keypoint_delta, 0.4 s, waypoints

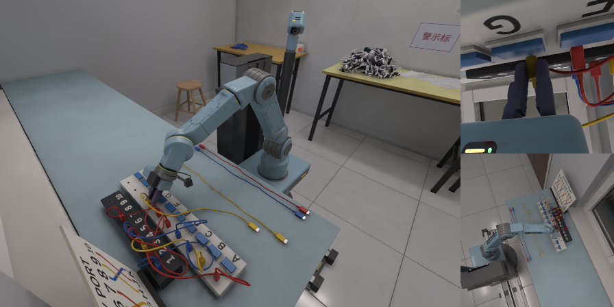R -231 508 422, -44 78 -45, 72 0 -70, 11. Base. Camera 555, 1 60 80, 100 -2 0

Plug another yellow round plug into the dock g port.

R499506499505502497497502505 B500500500
